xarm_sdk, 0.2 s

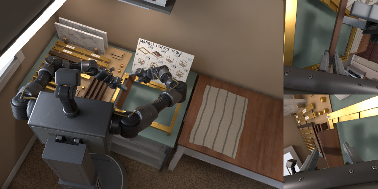R 600 -206 180, 15 69 -71, -15 -69 -70, 66. L 506 -156 175, 2 -72 -70, -14 -69 71, 11. Base. Camera -461 -336 1849, 49 3 -87, 16 -99 5
right.set_servo_cartesian([599.9, -205.6, 180.5, -135.2, 0.0, -11.9])
right.set_gripper_position(508)
left.set_servo_cartesian([505.6, -156.4, 175.0, 134.6, -6.4, -4.8])
left.set_gripper_position(87)
base.move(0.0, 0.0, 0.0)

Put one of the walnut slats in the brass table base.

right.set_servo_cartesian([602.5, -190.1, 164.3, -135.6, 0.4, -12.2])
left.set_servo_cartesian([505.7, -156.2, 175.1, 134.5, -6.4, -4.9])
left.set_gripper_position(1)
base.move(0.1, 0.0, 0.0)
